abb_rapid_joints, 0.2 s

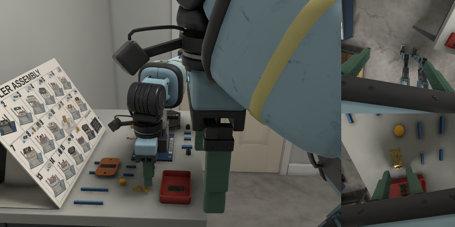R joints 111 16 -90 88 85 -88 74, 511 -33 41, 1 0 -100, -4 -100 0, 32. L joints 130 57 -71 113 -69 115 -118, 411 287 282, 0 0 -100, 0 -100 0, 110. Torso joints 417. Base. Camera 452 575 471, 1 -92 -39, -100 -1 0
T_ROB_R: MoveAbsJ [110.7,16.3,-90.4,88.4,85.0,-87.9,74.4], vmax, fine, tool0;
T_ROB_R: g_MoveTo 31.7;
T_ROB_L: MoveAbsJ [130.1,56.9,-71.0,112.7,-69.0,114.9,-118.1], vmax, fine, tool0;
T_ROB_L: g_MoveTo 110.0;
Set_torso [417.1];
Set_base [0.0,0.0,0.0];

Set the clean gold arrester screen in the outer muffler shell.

T_ROB_R: MoveAbsJ [109.6,16.4,-90.9,87.8,83.9,-87.0,73.8], vmax, fine, tool0;
T_ROB_R: g_MoveTo 21.7;
Set_base [-0.1,0.1,0.0];
